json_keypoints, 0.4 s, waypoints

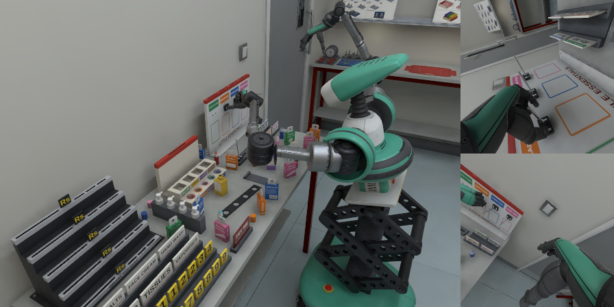R 444 -399 1237, 0 0 -100, 100 0 0, 96, tips 15 -12 123, 21 106 124, 4 106 125, -13 107 122, -28 104 102. L 701 -34 1026, 91 3 -41, -1 100 3, 28, tips 15 -17 125, 15 -76 125, 6 -44 74, -10 -40 66, -21 -39 59. Base. Camera -129 1293 1675, 47 -72 -51, -85 -52 -3
{"right": {"points": [443.9, -399.1, 1356.9, 385.7, -399.1, 1236.9, 501.7, -399.0, 1236.8], "thumb": [15.0, -12.0, 123.1], "index": [21.1, 105.6, 124.2], "middle": [4.0, 106.3, 125.3], "ring": [-12.5, 106.7, 121.6], "little": [-28.1, 104.4, 102.2]}, "left": {"points": [591.2, -37.3, 1074.8, 700.3, -10.5, 1026.3, 700.9, -58.0, 1024.8], "thumb": [15.2, -17.5, 124.6], "index": [15.1, -76.3, 125.3], "middle": [6.5, -43.7, 73.8], "ring": [-9.7, -40.1, 65.8], "little": [-21.5, -39.4, 59.2]}, "base": [0.0, 0.0, 0.000]}

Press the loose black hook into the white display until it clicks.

{"right": {"points": [443.7, -399.1, 1356.9, 385.6, -399.1, 1237.0, 501.6, -399.1, 1236.8]}, "left": {"points": [599.8, -35.4, 1074.5, 709.4, -9.5, 1026.7, 709.7, -57.0, 1025.3], "thumb": [15.0, -17.6, 124.6], "middle": [6.5, -43.7, 73.9], "ring": [-9.8, -40.0, 66.0], "little": [-21.0, -39.4, 59.3]}, "base": [0.0, -0.1, 0.000]}
